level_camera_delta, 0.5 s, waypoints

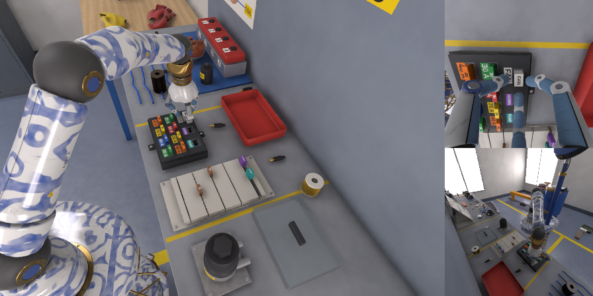R -95 608 643, 1 100 8, 99 0 -12, 32, tips 0 -27 147, 19 11 146, -19 11 146. Camera 677, 4 77 63, 100 -5 0

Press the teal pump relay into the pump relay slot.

R617481380495501500500t500504500i502501501m498501501
